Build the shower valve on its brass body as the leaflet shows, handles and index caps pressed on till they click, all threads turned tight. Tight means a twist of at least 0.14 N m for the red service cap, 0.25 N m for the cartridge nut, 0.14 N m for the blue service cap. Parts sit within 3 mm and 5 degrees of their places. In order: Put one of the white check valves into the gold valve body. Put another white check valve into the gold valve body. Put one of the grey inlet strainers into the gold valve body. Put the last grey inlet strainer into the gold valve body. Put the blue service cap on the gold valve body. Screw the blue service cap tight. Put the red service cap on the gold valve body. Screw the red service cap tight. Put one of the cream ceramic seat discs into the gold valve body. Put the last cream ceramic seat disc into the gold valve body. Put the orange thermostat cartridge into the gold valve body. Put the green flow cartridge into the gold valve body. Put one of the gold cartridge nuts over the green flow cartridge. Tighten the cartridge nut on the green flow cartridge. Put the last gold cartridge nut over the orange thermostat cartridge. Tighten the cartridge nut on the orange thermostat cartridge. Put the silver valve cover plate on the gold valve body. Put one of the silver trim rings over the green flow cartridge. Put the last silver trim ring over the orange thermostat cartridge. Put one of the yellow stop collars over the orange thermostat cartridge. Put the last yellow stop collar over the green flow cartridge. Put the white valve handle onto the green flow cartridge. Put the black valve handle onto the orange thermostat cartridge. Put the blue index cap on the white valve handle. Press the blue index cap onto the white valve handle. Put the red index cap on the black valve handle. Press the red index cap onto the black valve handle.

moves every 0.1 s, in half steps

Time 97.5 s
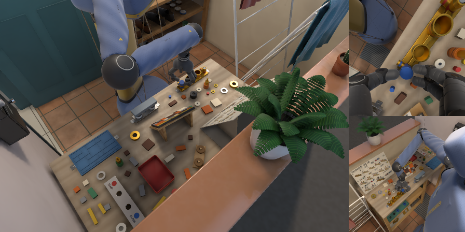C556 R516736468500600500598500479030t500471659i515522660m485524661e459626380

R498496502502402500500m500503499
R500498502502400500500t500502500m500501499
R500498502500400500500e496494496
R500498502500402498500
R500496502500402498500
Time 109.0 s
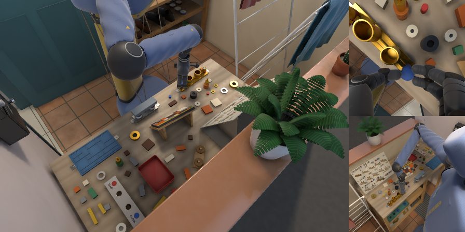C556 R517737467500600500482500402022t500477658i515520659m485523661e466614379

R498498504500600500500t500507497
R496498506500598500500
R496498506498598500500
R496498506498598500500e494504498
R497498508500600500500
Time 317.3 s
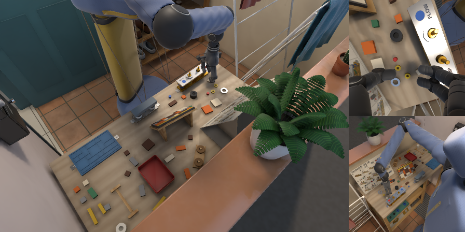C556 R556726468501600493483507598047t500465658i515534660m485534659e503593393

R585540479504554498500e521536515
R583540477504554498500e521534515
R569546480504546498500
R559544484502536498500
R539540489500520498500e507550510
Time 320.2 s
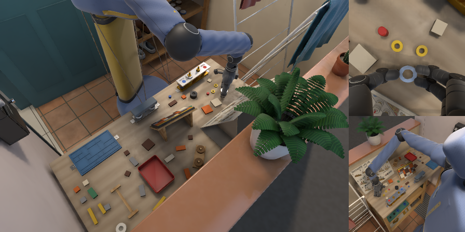C556 R579749462499600497529503596032t500473658i515527660m485527660e510612399

R492464506498498500500
R477444519498486500500e497464492
R456434535498470500500t500502499
R439434544496458500500
R431440551496450502500t500503499
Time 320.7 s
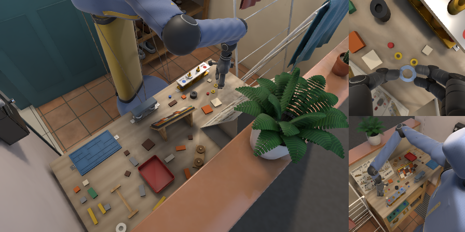C556 R570735469501600495506505600032t500473658i515527660m485527660e508603397

R429446553496448502500i500497499m500497499
R427448553494446502500e504468500
R427448551494448500500t500504499e506466504
R427446553496446500500
R429448553496448500500
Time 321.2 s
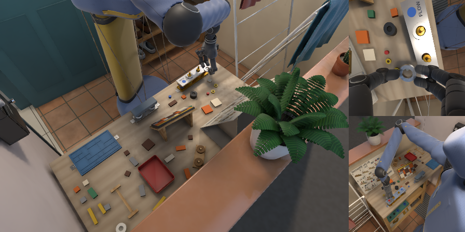C556 R551721481506599492459510591031t500473659i515527660m485527660e509595397

R429456551496448500500e529434522
R446490540496456500500
R466524528496466502500
R481544515498480502500
R492540505
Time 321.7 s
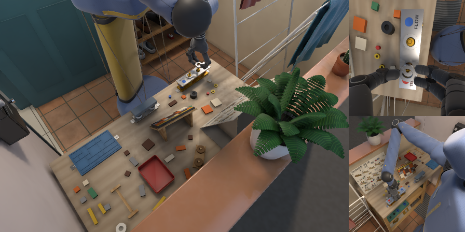C556 R540724489509599490433513573031t500473659i515527660m485527660e516591402

R498528500
R498516502t500503498
R498506504
Rt500503499
R500498504
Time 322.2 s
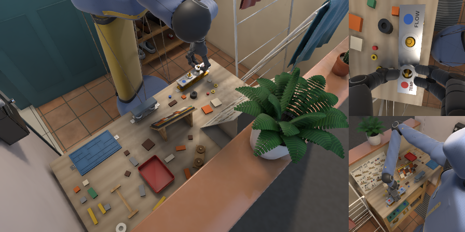C556 R540728489508599491433513573031t500473659i515527660m485527660e516595402

hold
R498498502
hold
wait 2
R500498502
R500500502502500500500
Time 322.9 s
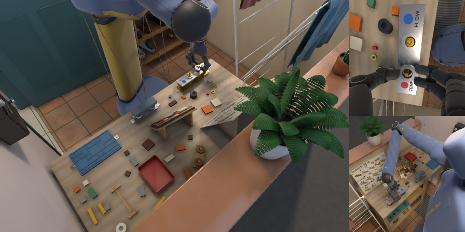C556 R540728489508599491433513574031t500473659i515527660m485527660e516595402

R500504502
R500506502
R500506502
R498508502
R498508502
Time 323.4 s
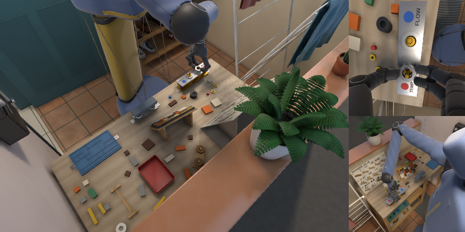C556 R541730488508599492433512574031t500473659i515527660m485527660e515597401

R498510502
R498508502
R498508504e498502498
R498508504e498504500
R500506502
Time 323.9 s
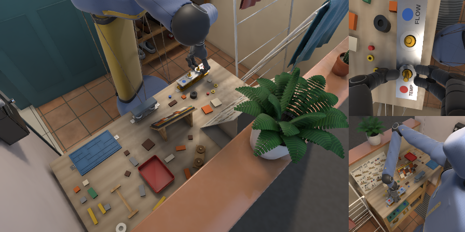C556 R541733489509599492433512574031t500473658i515527660m485527660e515598401

R498496502t500504499
Rt500504499
hold
hold
hold
hold
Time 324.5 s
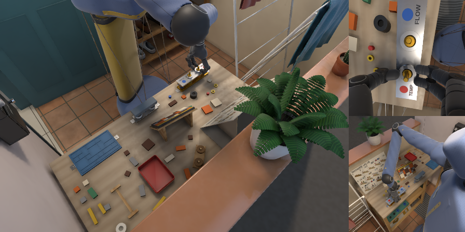C556 R541732489508599492433512574031t500473659i515527660m485527660e515598401

R500496502t500502499i500499499m500498499
Rt500500499i500500501m500500501
Rt500498500i500502500m500502500
R498494502t500497500i500503500m500503500
R500478502t500495501i500505500m500505500
R504460500500504500500t500503500i500496500m500496500
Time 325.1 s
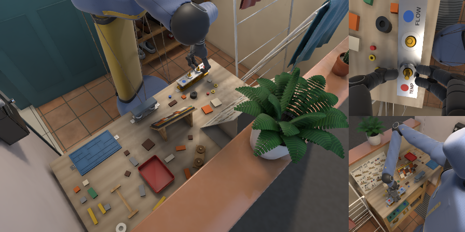C556 R541730488509599492434512574038t500469659i515530660m485530660e515597401

R519446491500518500500t500503500i500498500m500498500
R537442482500538502500t500505500i500497500m500497500
R548454475500562502500t500501500
R552470473502578502500t500501499i500498499m500498499e496478498
R554484468502586502500t500498500i500499500m500499500e496488498
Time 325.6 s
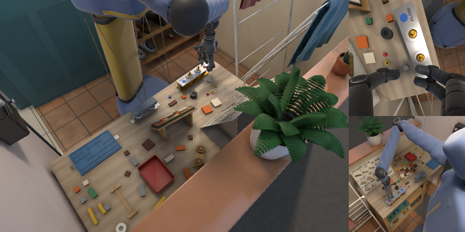C556 R552719482503600491477510597030t500474658i515526660m485526660e513588400

R554492470502586502500t500500499i500498499m500498499
R552504471502586500500t500499500i500500501m500500501
R548516471502586500500t500502500i500499500m500499500
R541530475502584500500t500504499i500497499m500497499e494532494
R535542480502584498500t500501500i500499500m500499500e494540496
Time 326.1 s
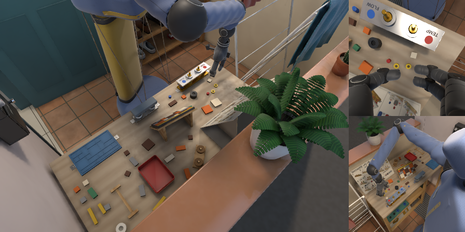C556 R565724474495600494553507585026t500476658i515524659m485524659e512592399

R525552486500586496500t500501500i500498500m500498500e490546493
R515556491500584496500t500499501i500500501m500500501
R508556495500574496500
R506550498500560496500
R502546500500536498500
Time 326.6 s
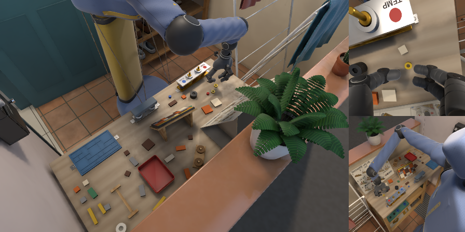C556 R568738472494600498594506534027t500475658i515524660m485524660e510605398

R500540502e498526502
R498530504
R498518504500500498500
R498508502
hold
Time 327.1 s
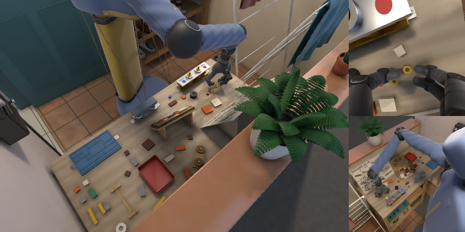C556 R568745472495600499595505532027t500475659i515524660m485524660e511609399

hold
hold
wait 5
R498504504
R498510504
R496514504
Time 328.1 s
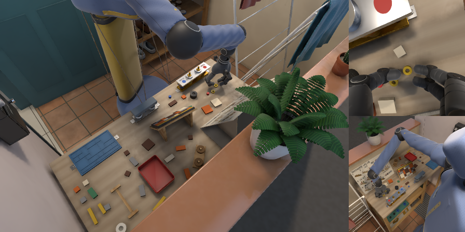C556 R568746472495600499595505532027t500475659i515524660m485524660e511610399

R498514502t500504500i500496500m500496500
R498512502t500505500i500495500m500495500
R500508502i500495500m500495500
R500504502t500503500i500495500m500495500
R498502502t500503500i500495500m500495500
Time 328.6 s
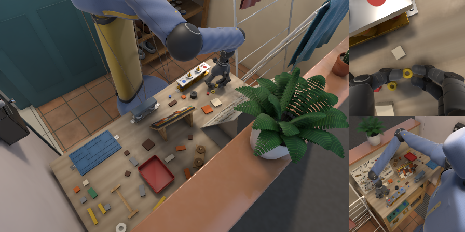C556 R568749472495600499595505532016t500480659i515519660m485519660e511613400

R498500502i500495500m500495500
Rt500498500i500495500m500495500
Rt500500499i500499499m500499499
Rt500503498i500499498m500499498
Rt500505497i500499498m500499498
